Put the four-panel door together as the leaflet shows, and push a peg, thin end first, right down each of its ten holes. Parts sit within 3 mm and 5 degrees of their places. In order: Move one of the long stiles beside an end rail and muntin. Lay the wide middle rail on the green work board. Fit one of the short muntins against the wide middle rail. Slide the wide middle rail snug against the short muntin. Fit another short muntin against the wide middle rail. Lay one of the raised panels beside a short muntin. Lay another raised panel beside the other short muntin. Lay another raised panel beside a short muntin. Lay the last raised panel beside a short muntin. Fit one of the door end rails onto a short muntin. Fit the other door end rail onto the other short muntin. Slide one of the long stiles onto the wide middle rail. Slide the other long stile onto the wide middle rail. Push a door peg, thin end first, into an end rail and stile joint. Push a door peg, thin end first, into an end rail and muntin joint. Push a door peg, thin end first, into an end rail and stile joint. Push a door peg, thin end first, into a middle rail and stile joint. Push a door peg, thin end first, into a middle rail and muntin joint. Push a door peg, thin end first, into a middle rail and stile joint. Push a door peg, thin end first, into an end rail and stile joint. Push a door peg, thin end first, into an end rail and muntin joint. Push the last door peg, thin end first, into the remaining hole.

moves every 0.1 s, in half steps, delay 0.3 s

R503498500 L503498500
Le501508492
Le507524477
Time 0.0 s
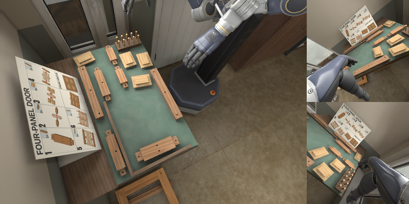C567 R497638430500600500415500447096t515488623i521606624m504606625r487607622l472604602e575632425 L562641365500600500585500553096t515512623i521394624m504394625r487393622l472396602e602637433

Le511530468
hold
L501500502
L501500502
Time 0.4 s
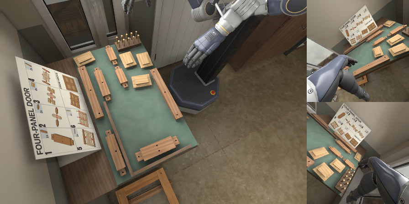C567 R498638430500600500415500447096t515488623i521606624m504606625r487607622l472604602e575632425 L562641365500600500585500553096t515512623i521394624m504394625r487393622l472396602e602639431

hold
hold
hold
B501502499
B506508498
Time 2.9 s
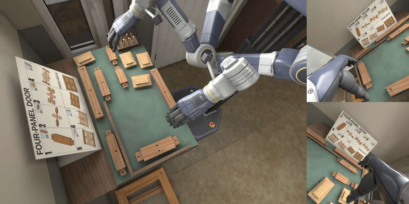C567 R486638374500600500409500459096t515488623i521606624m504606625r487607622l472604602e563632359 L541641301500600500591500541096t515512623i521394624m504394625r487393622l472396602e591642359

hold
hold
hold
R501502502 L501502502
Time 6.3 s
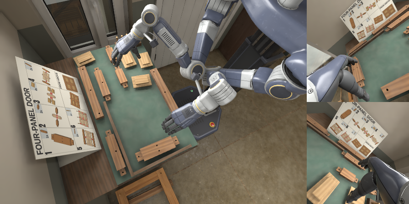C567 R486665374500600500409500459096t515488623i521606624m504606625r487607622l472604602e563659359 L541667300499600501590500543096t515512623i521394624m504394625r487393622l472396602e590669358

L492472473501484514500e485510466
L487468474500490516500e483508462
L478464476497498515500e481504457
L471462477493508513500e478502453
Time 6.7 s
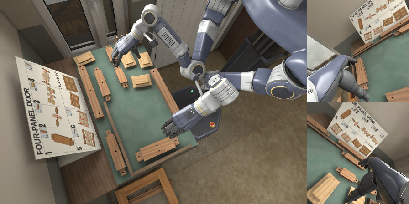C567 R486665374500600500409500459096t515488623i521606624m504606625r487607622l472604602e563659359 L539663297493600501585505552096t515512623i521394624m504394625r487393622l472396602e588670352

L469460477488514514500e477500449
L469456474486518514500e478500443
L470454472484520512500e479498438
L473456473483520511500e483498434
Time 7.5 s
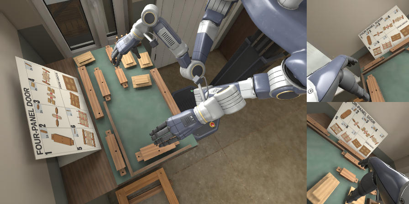C567 R486665374500600500409500459096t515488623i521606624m504606625r487607622l472604602e563659359 L526645284472595490587530539096t515512623i521394624m504394625r487393622l472396602e578671329

L494478467480522501500e514496418
L498486466480522498500e521496417
L501494466482522494500e528496419
L507502467483520491500e536494420
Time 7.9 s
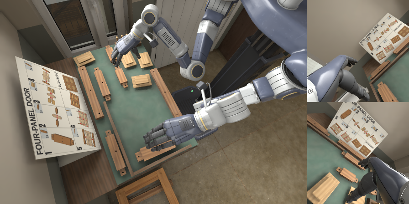C567 R486665374500600500409500459096t515488623i521606624m504606625r487607622l472604602e563659359 L521637276466592481591538519096t515512623i521394624m504394625r487393622l472396602e577670312

L513508464486520488500e543496422
L520516464488520489500e548494426
L526524462492520486500e553496432
L531532462495518484500e558494438
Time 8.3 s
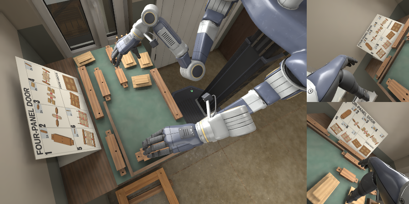C567 R486665374500600500409500459096t515488623i521606624m504606625r487607622l472604602e563659359 L521636268467590473594534498096t515512623i521394624m504394625r487393622l472396602e583669294

L535536464496516483500e565494443
L542540466499514483500e567492449
L548542467503514482500e568492456
L549542469506512482500e568492464
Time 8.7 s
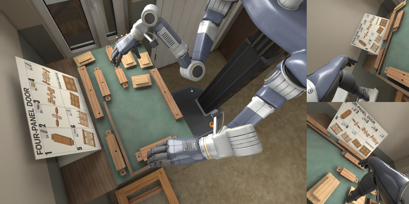C567 R486665374500600500409500459096t515488623i521606624m504606625r487607622l472604602e563659359 L526641259473592471596522482096t515512623i521394624m504394625r487393622l472396602e595668278

L552542472508510484500e568492469
L555542476509508485500e567494475
L555540479513506487500e566494480
L555538482514506489500e561492487
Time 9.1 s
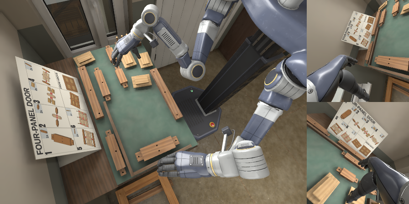C567 R486665374500600500409500459096t515488623i521606624m504606625r487607622l472604602e563658359 L536651251483595474595509472096t515512623i521394624m504394625r487393622l472396602e611666268

L553534486513504490500e557492491
L550530489513504490500e551492493
L547528491512502493500e546492497
L543524494511500494500e543494499
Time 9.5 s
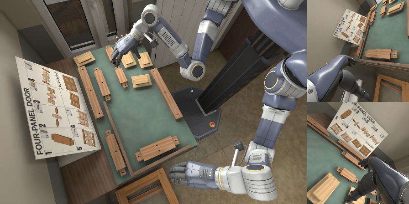C567 R486665374500600500409500459096t515488623i521606624m504606625r487607622l472604602e563659359 L549661246492598484594502467096t515512623i521394624m504394625r487393622l472396602e626665264

L537520496511500494500e536494500
L532514498510500497500e527494499
L526512500509500498500e523496500
L520508499506500498500e516498500
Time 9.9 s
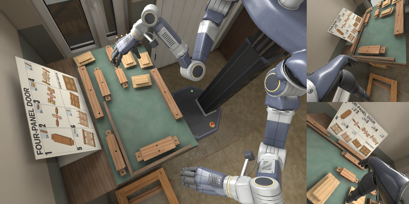C567 R486665374500600500409500459096t515488623i521606624m504606625r487607622l472604602e563659359 L559668244497600493594500465096t515512623i521394624m504394625r487393622l472396602e637664263

L514504502e510496500
L507502502502500499500
hold
hold
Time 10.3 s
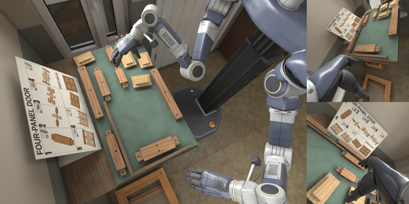C567 R486665374500600500409500459096t515488623i521606624m504606625r487607622l472604602e563659359 L565671243500600499594500465096t515512623i521394624m504394625r487393622l472396602e642663264

hold
hold
L501498504
L502496506
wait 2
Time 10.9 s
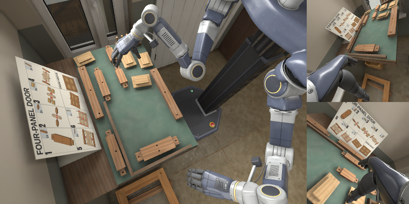C567 R486665374500600500409500459096t515488623i521606624m504606625r487607622l472604602e563659359 L566671243500600500594500465096t515512623i521394624m504394625r487393622l472396602e643663264

hold
R501498502
R497494502500500503500
R491486502499500506500e493506508
R487480500497500510500e489510512
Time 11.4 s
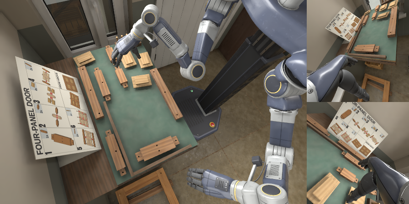C567 R486665374500600500409500459096t515488623i521606624m504606625r487607622l472604602e563659359 L566671244500600500594500465096t515512623i521394624m504394625r487393622l472396602e643663264

R482474499497500512500e487510513
R478466497498498517500e484510515
R477460493498498520500e482512519
R475456492496498521500e480516523
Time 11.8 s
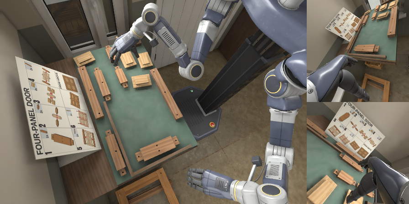C567 R484663373496600500409496459096t515488623i521606624m504606625r487607622l472604602e561660360 L566671244500600500594500465096t515512623i521394624m504394625r487393622l472396602e643663264

R476452489496494524500e478518527
R479450483496492524500e477518531
R484450480496492524500e476520534
R488454476496490524500e476522540
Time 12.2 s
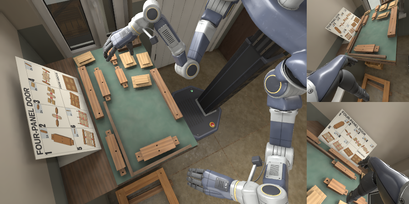C567 R477653371480598498412481457096t515488623i521606624m504606625r487607622l472604602e557662365 L566671244500600500594500465096t515512623i521394624m504394625r487393622l472396602e643663264

R493460475496488521500e473524547
R498470481498488517500e473522552
R503484490502490512500e473522560
R505500503504494505500e472522568
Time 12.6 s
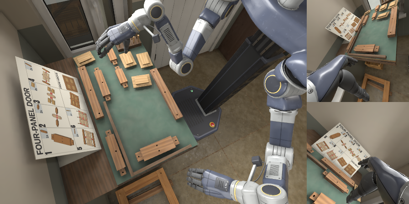C567 R473642365463593493420464451096t515488623i521606624m504606625r487607622l472604602e552667372 L566671244500600500594500465096t515512623i521394624m504394625r487393622l472396602e643663264

R505520522508498497500e473522575
R504532540509502493500e477520577
R504534550510504490500e480514577
R503528552508504491500e480508575
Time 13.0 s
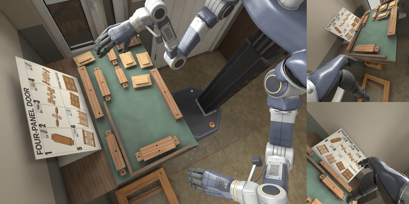C567 R473640364457590493426461446096t515488623i521606624m504606625r487607622l472604602e546672386 L566671244500600500594500465096t515512623i521394624m504394625r487393622l472396602e643663264

R502518547507502492500e480502575
R501506540505498496500e479496576
R499496534503492500500e479490576
R500492528503488500500e480484577
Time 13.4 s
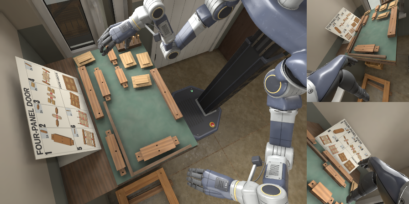C567 R474646373463593501422469445096t515488623i521606624m504606625r487607622l472604602e541675403 L566671244500600500594500465096t515512623i521394624m504394625r487393622l472396602e643663264

R503492526503488500500e484480579
R504496525502488499500e491478582
R508502527502488496500e496478582
R511510530503488495500e504478582
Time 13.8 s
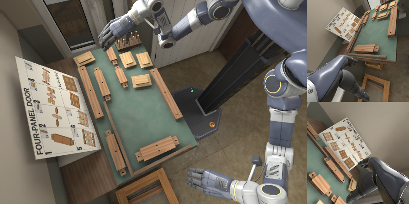C567 R474646381464593502425472439096t515488623i521606624m504606625r487607622l472604602e537673420 L566671244500600500594500465096t515512623i521394624m504394625r487393622l472396602e643663264

R515518532504490492500e511478578
R519522533503492488500e516478574
R523526535502494486500e520478571
R524530537502496483500e525480567
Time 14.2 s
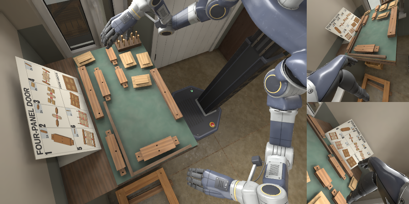C567 R476648387466594502430476432096t515488623i521606624m504606625r487607622l472604602e536668438 L566671244500600500594500465096t515512623i521394624m504394625r487393622l472396602e643663264

R526532536501496482500e529480559
R527532534499498483500e531482552
R528530532499500483500e530482548
R526526530499500483500e528482542
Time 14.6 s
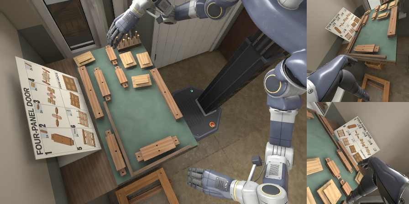C567 R481655394478597502431486429096t515488623i521606624m504606625r487607622l472604602e541663454 L566671244500600500594500465096t515512623i521394624m504394625r487393622l472396602e643663264

R525524528498500484500e526484536
R523522525499502486500e524488530
R521518519498502488500e519490521
R517514515498502491500e515490516
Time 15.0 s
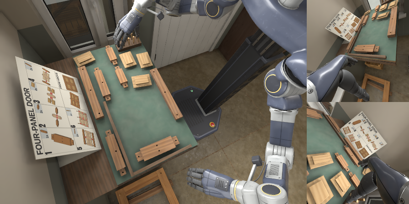C567 R487662401490600501430494429096t515488623i521606624m504606625r487607622l472604602e548660465 L566671244500600500594500465096t515512623i521394624m504394625r487393622l472396602e643663264

R512508511499502493500e510492513
R508504507e505494506
R505502503
hold
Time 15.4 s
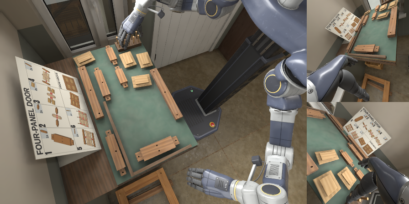C567 R492666405499600500429499430096t515488623i521606624m504606625r487607622l472604602e554657471 L566671244500600500594500465096t515512623i521394624m504394625r487393622l472396602e643663264

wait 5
R504498502
hold
hold
R511504488500502500500t500501501i500499501m500498500r500498500l500499501
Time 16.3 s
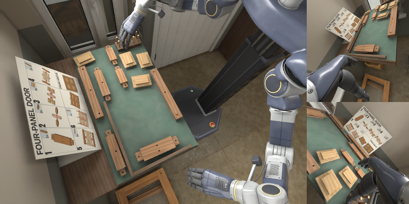C567 R492666405500600500429500430096t515488623i521606624m504606625r487607622l472604602e555657471 L566671244500600500594500465096t515512623i521394624m504394625r487393622l472396602e643663264

R523512471500506500500t500510501i500490501m500490500r500490500l500493504
R536518456500508500500t500512501i500487501m500488500r500488500l500492504
R546522445500510500500t500515501i500487500m500488500r500488500l501492504
R549524440500512500500t500513500i500488500m500488500r500488500l501492503e492518481
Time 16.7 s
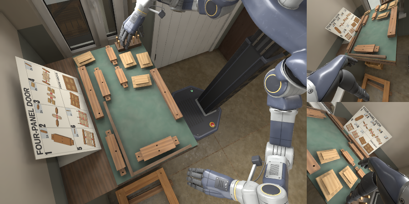C567 R493666404500600500428500430096t515488623i521605624m504606625r487606622l472604602e555657471 L566671244500600500594500465096t515512623i521394624m504394625r487393622l472396602e643663264

R549524440500512500500t500512500i500488500m500488500r500488500l500492503
R549524440500512500500t500511500i500489500m500488500r500488500l500491502
R549524440500512500500t500505500i500495500m500495500r500495500l500493501
R549524440500510500500t500503500i500497500m500495500r500496500l500495500
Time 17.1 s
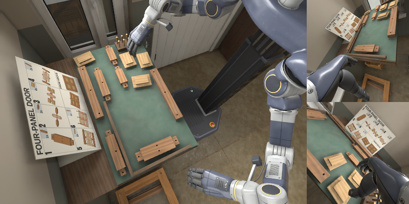C567 R501671394500600500424500435074t515503625i521590625m504593625r488593622l472595607e554662467 L566671244500600500594500465096t515512623i521394624m504394625r487393622l472396602e643663264

R551524442500510500500i500498500m500499500l500495500
R551526442500512500500t501511498i500493499m500496499r500498500e471516451
R549526440498512501500t500503500i500498500m500499500e469516445
R549524440500512500500t500499500i500502500e470520434
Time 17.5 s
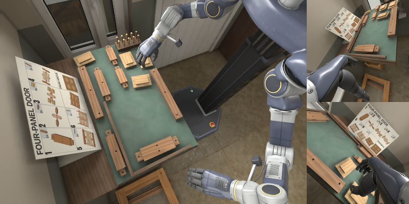C567 R512676381500600500418500443051t515514624i521579625m504581625r488581622l473584610e550666459 L566671244500600500594500465096t515512623i521394624m504394625r487393622l472396602e643663264

R548524441499512498500e475518430
R546526443499510498500
R544524449500510500500
R531522465
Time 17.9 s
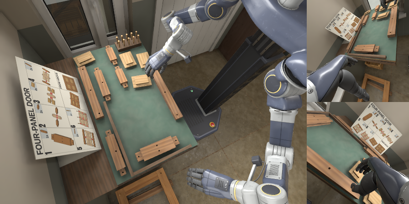C567 R524683365500600500413500451043t515519624i521576625m504578625r488579622l472580610e543671446 L566671244500600500594500465096t515512623i521394624m504394625r487393622l472396602e643663264

R518520481500504500500
R508512494
R503504500
hold
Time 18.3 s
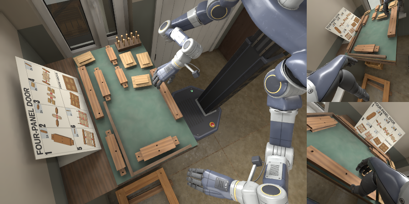C567 R532687355500600500410500457047t515516624i521578625m504578625r488579622l472580610e541674433 L566671244500600500594500465096t515512623i521394624m504394625r487393622l472396602e643663264

hold
hold
hold
hold
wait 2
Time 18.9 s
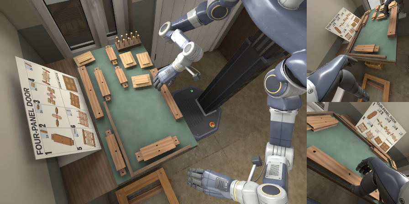C567 R534690353500600500409500459047t515516624i521578625m504578625r488579622l472580610e541675432 L566671244500600500594500465096t515512623i521394624m504394625r487393622l472396602e643663264

R499512506
R499526506
R500528503
R501522502
R501512502
hold
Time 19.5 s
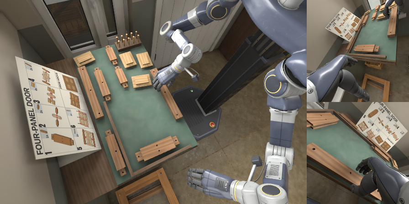C567 R533694353500600500409500459047t515516624i521578625m504578625r488579622l472580610e543675434 L566671244500600500594500465096t515512623i521394624m504394625r487393622l472396602e643663264

hold
Rt500504500i500496500m500496500r500496500l500497500
Ri500495500m500495500r500495500
Rt500504500m500495500r500495500l500497500
Rt500504500i500496500m500495500r500495500l500496500
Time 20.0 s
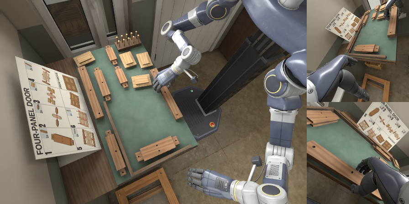C567 R533696353500600500409500459047t515516624i521578625m504578625r488578622l472580610e544676435 L566671244500600500594500465096t515512623i521394624m504394625r487393622l472396602e643663264

Ri500496500m500499500r500495500
Rt500499500i500499500r500498500l500496500
R502500503t500512498i500495499m500496499r500498499l500495500
Rt502525494i500489498m500493498r500496499
R501496502t503534489i499483496m500490497r500495499
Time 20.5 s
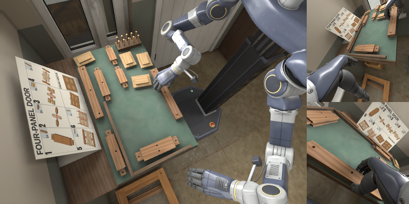C567 R533696353500600500409500459037t515520624i521572625m504573626r488572622l472575610e544676435 L566671244500600500594500465096t515512623i521394624m504394625r487393622l472396602e643663264

R500480503t503532489e487492493
R495460504t503533489i499481495m500488497l500497500
R480450511t502532489r501495499
R459450520t501532489r501495499
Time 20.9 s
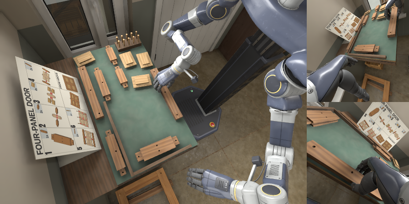C567 R534696353500600500409500458035t515522624i521572625m504572625r487572622l472570610e544676435 L566671244500600500594500465096t515512623i521394624m504394625r487393622l472396602e643663264

R434464532
R414478540
R407484544498500501500e500478551
R407488544e500478548
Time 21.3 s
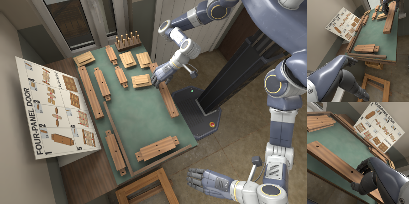C567 R529686355500600500409500458034t517523624i520572625m503571626r488571622l472567610e540673434 L566671244500600500594500465096t515512623i521394624m504394625r487393622l472396602e643663264

R407492544t500533488e501482540
R407496544e501482533
R407496544
R407498544
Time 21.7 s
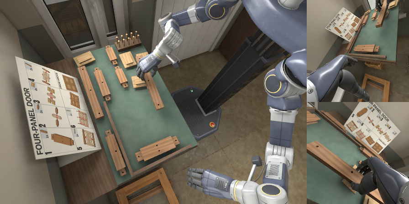C567 R508683364500600500409500458034t517523624i520572625m503571626r488570622l472567610e540668444 L566671244500600500594500465096t515512623i521394624m504394625r487393622l472396602e643663264

R408500542t499533488m501489496
R408500542
R408504542e483476508
R408510542e481474505
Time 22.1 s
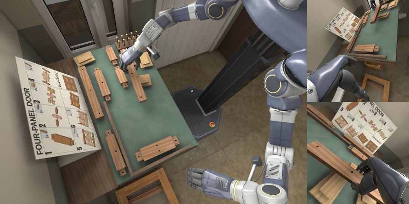C567 R487682374500600500409500458034t517523624i520572625m503571626r488570622l472567610e539664450 L566671244500600500594500465096t515512623i521394624m504394625r487393622l472396602e643663264

R408514542e479478499
R414518540e479482493
R437528530e487492490
R462538517t498533488e497502490
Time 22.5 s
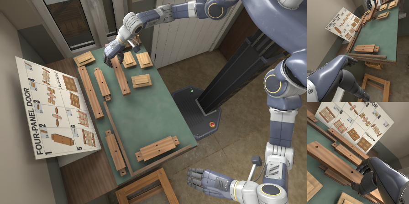C567 R466684383501600500409500458034t516523624i520572625m503571626r488571622l472567610e536659452 L566671244500600500594500465096t515512623i521394624m504394625r487393622l472396602e643663264

R485540507
R498534501
R502520499
R503506500
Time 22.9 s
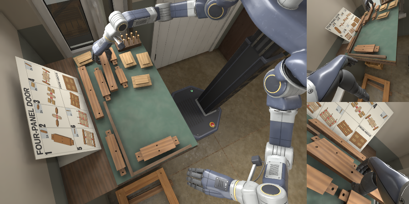C567 R451691390500600500409500458034t516523624i520572625m503571626r488571622l472567610e533657451 L566671244500600500594500465096t515512623i521394624m504394625r487393622l472396602e643663264

hold
R503498500
hold
hold
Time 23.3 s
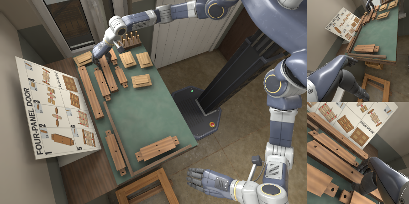C567 R450696390500600500409500458034t515523624i520572625m503572626r488572622l472567610e534659450 L566671244500600500594500465096t515512623i521394624m504394625r487393622l472396602e643663264

hold
hold
R503498500
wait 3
Rt500517496i500490498m501494498r500497499
Rt500499500i500499500m500499500r500499500
Rt500499500i500502500m500501500r500502500l500502500
Rt500498500i500503500m500503500r500503500l500503500
Rt500498500i500504500m500504500r500505500l500505500
Rt500494500i500506500m500506500r500506500l500511500
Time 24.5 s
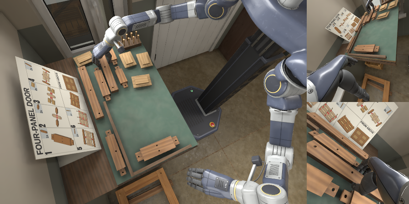C567 R451696390500600500409500458035t515521624i520572626m504572626r487572622l472567610e534659450 L566671244500600500594500465096t515512623i521394624m504394625r487393622l472396602e643663264

Rt500495500i500503500m500504500r500504500l500511500
Rt500497500i501501500m500502500
Rl500502499
Rt500501500
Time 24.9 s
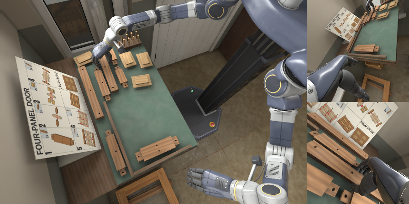C567 R451696390500600500409500458042t515519624i520576626m504575626r487576622l472571610e534659450 L566671244500600500594500465096t515512623i521394624m504394625r487393622l472396602e643663264

R503490500
R503472500
R501462502
R501464502
